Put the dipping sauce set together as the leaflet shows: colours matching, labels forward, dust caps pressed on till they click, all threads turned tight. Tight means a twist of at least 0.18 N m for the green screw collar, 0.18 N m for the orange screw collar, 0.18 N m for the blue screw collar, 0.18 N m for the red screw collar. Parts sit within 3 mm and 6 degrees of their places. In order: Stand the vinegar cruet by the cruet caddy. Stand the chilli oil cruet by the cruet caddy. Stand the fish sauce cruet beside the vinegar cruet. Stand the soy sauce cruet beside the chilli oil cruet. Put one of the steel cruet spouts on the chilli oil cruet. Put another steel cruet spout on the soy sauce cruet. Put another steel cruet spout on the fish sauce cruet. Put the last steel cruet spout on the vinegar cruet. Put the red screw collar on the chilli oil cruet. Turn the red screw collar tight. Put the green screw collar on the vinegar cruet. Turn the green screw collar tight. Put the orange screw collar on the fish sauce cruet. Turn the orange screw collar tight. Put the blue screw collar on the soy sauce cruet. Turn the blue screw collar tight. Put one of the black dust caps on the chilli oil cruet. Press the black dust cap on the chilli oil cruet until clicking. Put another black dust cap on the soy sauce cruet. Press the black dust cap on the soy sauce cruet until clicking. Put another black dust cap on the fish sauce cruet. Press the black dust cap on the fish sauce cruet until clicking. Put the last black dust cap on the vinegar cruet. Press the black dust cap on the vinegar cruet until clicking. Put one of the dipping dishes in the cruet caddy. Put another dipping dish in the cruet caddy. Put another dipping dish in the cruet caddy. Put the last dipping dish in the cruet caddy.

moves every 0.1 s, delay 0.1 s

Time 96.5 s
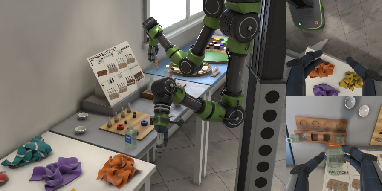C524 R516682808500600499462499407038t500473645i512528646m488528646e566671742 L519693563500600500484500401059t500538645i512462646m488462646e593678607

R513567521
R507565509501504500500
R503551503
R501535500
R501519500
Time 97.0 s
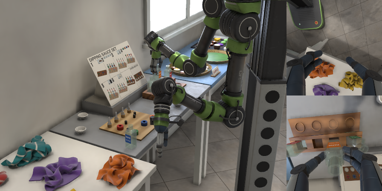C524 R520706816500600500452500412038t500473645i512528646m488528646e571672742 L519693563500600500484500401059t500538645i512462646m488462646e593678607

hold
hold
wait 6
R500499499
R500498498
hold
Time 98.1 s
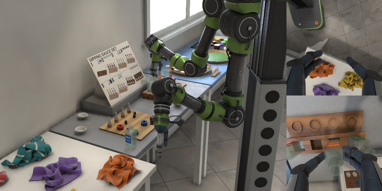C524 R520710816500600500452500412038t500473645i512528646m488528646e572673741 L519693563500600500484500401059t500538645i512462646m488462646e593678607

R501498499
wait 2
R502499498
R502500497
R502503497
R501508498
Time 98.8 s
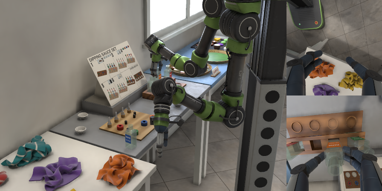C524 R520710815500600500452500412038t500473645i512528646m488528646e572673740 L519693563500600500484500401059t500538645i512462646m488462646e593678607

R501516498
R501523499
R501522499
R501517499
R501509499
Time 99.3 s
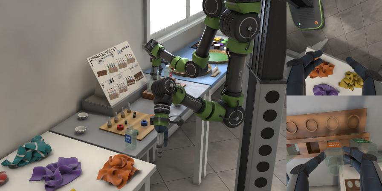C524 R520718815500600500452500412038t500473645i512528646m488528646e573674739 L519693563500600500484500401059t500538645i512462646m488462646e593678607

hold
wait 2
Rt500514496i500488497m500488497
Rt500505499i500496499m500496499
R501494500t500499500i500501500m500501500
R501486500t500498500i500502500m500502500
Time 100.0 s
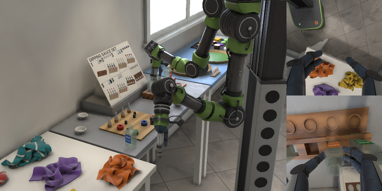C524 R520719815500600500452500412040t500472645i512528646m488528646e573674739 L519693563500600500484500401059t500538645i512462646m488462646e593678607

R501473500t500497500i500503500m500503500
R501462499t500496500i500504500m500504500
R500458495500502500500t500492500i500507500m500507500
R499461489500504500500
R494471475500510500500
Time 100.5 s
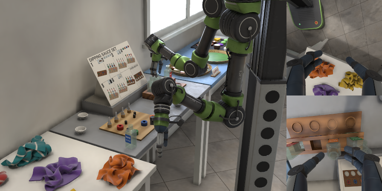C524 R520707814500600500452500412052t500465645i512534647m488534647e572673740 L519693563500600500484500401059t500538645i512462646m488462646e593678607

R489482461500516501500
R479489451504520503500
R468491448508521507500
R453489450512518514500
R440488453514515520500
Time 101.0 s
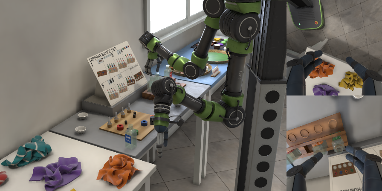C524 R510700796493599509431502428058t500462645i512537646m488537647e570674734 L519693563500600500484500401059t500538645i512462646m488462646e593678607

R432488454512513525500
R431490453508513528500
R433491449502514531500
R435493446495516532500
R439494441488518533500
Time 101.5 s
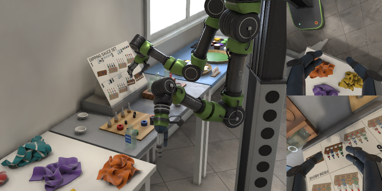C524 R482696775460589523421479443058t500462645i512537646m488537647e567674727 L519693563500600500484500401059t500538645i512462646m488462646e593678608

R444496436482520532500
R450496431475523530500
R457497427469526527500
R465498422463529522500
R474499419458531515500
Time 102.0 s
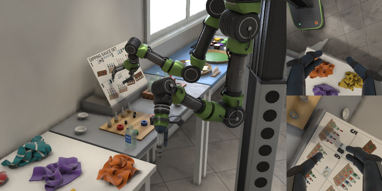C524 R463694749435574516424438479058t500462645i512537646m488537647e565674724 L519693563500600500484500401059t500538645i512462646m488462646e593678608

R485500416456532507500
R495502415455532499500
R506503414458530491500
R515504415461527485500
R523504417467524479500
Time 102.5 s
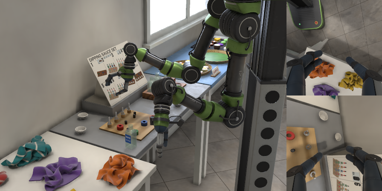C524 R459695714437577502434444550058t500462645i512537646m488537647e563673720 L519693563500600500484500401059t500538645i512462646m488462646e593678608

R529505419472522474500
R535507421479519471500
R540509424486517469500
R544512427494516468500
R545513430500515468500
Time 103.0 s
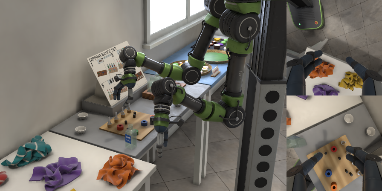C524 R476699679473596491443492582058t500462645i512537646m488537647e561672713 L519693563500600500484500401059t500538645i512462646m488462646e593678608

R536513433504517473500
R524511436505519480500
R510509439504521488500
R499506444502521494500
R495504457500517498500
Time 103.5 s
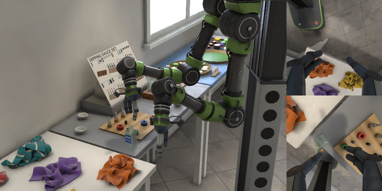C524 R486704655499600501463499593058t500462645i512537646m488537647e558670705 L519693563500600500484500401059t500538645i512462646m488462646e593678608

R494502471499512500500
R497501485
R499500494499503501500
R500499499
hold
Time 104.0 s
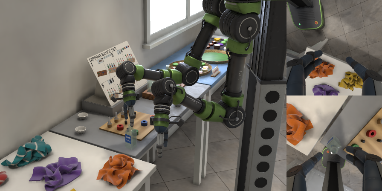C524 R484705645500600500476500597058t500462645i512537646m488537647e556668700 L519693563500600500484500401059t500538645i512462646m488462646e593678608

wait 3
R501500502
hold
hold
R500499502
hold
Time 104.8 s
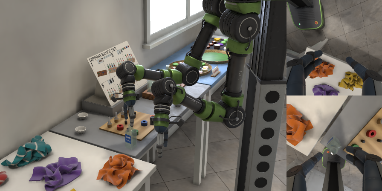C524 R484705645500600500476500597058t500462645i512537646m488537647e556668700 L519693563500600500484500401059t500538645i512462646m488462646e593678608

hold
hold
R501497501 L501497501
R502492501e499493500 L501492501e499493500
R501484500e500484500 L501484501e499484500
R501475500e499476500 L501475501e499476500
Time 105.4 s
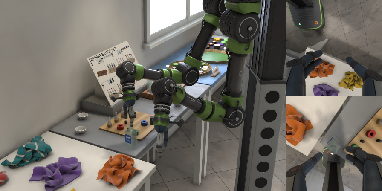C524 R484704645500600500476500597058t500462645i512537646m488537647e556668700 L519693563500600500484500401059t500538645i512462646m488462646e592678607

R501468500e498472499 L501468501e497473499
R502467501e498472500 L501467501e496473499
R501469501e499472500 L501469501e497473499
R501473501e499473500 L501472501e499473500
R501472501e499472500 L501472501e499473500
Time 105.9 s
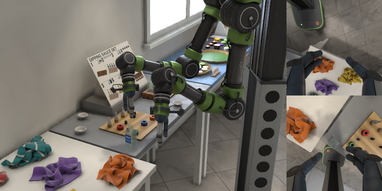C524 R484692645500600500476500597058t500462645i512537646m488537647e555657700 L519681563500600500484500401059t500538645i512462646m488462646e592668607

R501472501e499472500 L501472501e499473500
R501472501e499472500 L501472500e499473500
R501473501e499472500 L501473500e499473500
R501475501e500473500 L501474500e500473500
R501480501e501474501 L501479501e503473501
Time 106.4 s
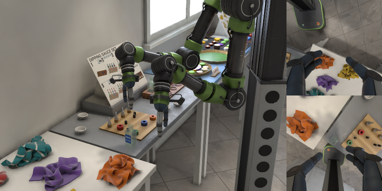C524 R484680645500600500476500597058t500462645i512537646m488537647e555644700 L518669563500600500484500401059t500538645i512462646m488462646e592654607

R501488501
hold
hold
R501498501 L501498501
hold
hold
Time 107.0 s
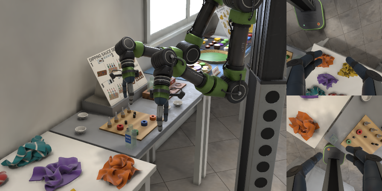C524 R484676645500600500477500597058t500462645i512537646m488537647e556640700 L518665563500600500484500401059t500538645i512462646m488462646e593650607

hold
R502499501500494500500
R502499500500485500500
R501500499499471501500
R499501498499460501500
R497503496499458502500
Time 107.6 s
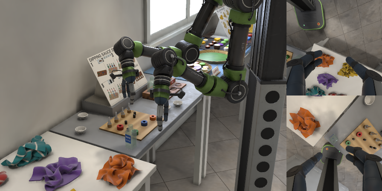C524 R484676645499600500458500591058t500462645i512537646m488537647e552638698 L519665563500600500484500401059t500538645i512462646m488462646e593650607

R496505495499463502500
R498514497499473502500
R502524500500480500500
R506535504501487499500
R507541505502492498500
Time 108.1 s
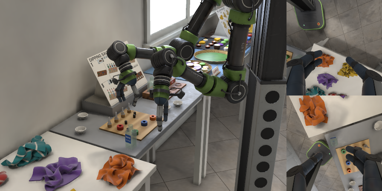C524 R483682643498600498423499563058t500462645i512537646m488537647e548634695 L518665563500600500484500401059t500538645i512462646m488462646e593650608

R506547505
R504551503501499499500
R503544502
R502533501
R501517501
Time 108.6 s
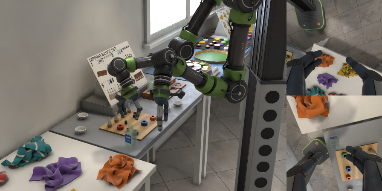C524 R485700645500600500420500559058t500462645i512537646m488537647e547634695 L519665563500600500484500401059t500538645i512462646m488462646e593650607

hold
hold
hold
R501500501
hold
hold
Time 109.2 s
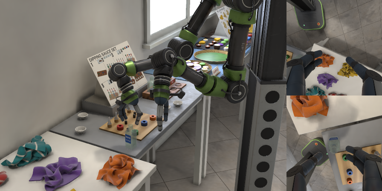C524 R485704645500600500420500559058t500462645i512537646m488537647e547633694 L519665563500600500484500401059t500538645i512462646m488462646e593650607

R501499501
hold
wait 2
R502503501500498499500
R502508501500497499500
R502519501
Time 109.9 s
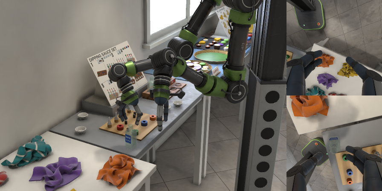C524 R485706645500600500419500558058t500462645i512537646m488537647e546633694 L519665563500600500484500401059t500538645i512462646m488462646e593650607

R501529501
R501535501
R501536501
R502530501
R501521501
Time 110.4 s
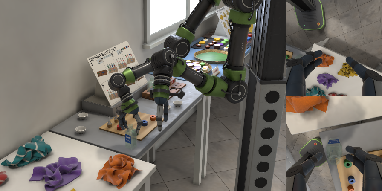C524 R485718645501600500418501557058t500462645i512537646m488537647e542630692 L519665563500600500484500401059t500538645i512462646m488462646e593650607

R501511500
hold
hold
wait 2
Rt500505500i500495500m500495500
hold
